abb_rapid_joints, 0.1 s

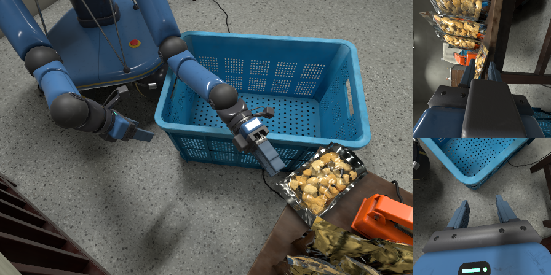R joints -27 50 64 34 -108 88, 576 169 374, -19 49 -85, 77 61 18, 60. L joints 21 32 79 -3 -30 -87, 780 494 429, 91 38 -16, -14 -6 -99, 32. Torso joints 10. Camera 1017 312 1042, -50 5 -87, 17 98 -4
T_ROB_R: MoveAbsJ [-27.0,49.7,64.5,33.5,-107.5,87.9], vmax, fine, tool0;
T_ROB_R: g_MoveTo 60.0;
T_ROB_L: MoveAbsJ [21.3,31.9,79.0,-2.6,-30.0,-87.5], vmax, fine, tool0;
T_ROB_L: g_MoveTo 32.0;
Set_torso [10.3];

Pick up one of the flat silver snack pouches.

T_ROB_L: MoveAbsJ [21.4,33.7,76.1,-2.4,-28.9,-87.6], vmax, fine, tool0;
